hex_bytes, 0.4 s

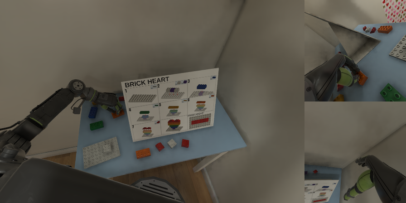R 249 103 442, 0 100 -1, 25 1 97, 96, tips 15 -12 123, 21 106 124, 4 106 125, -13 107 122, -28 104 102. L -195 616 389, 17 98 2, -98 18 -3, 4, tips 13 -37 124, 24 -57 126, 6 -56 125, -10 -40 66, -21 -39 60. Base. Camera 652, 0 80 60, 100 0 0

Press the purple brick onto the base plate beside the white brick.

8027FB7FE8008008000008008008008008008008008008008008008008008008009B878581A800800800EFB81E804802800800800800800800800800800800800800800800800
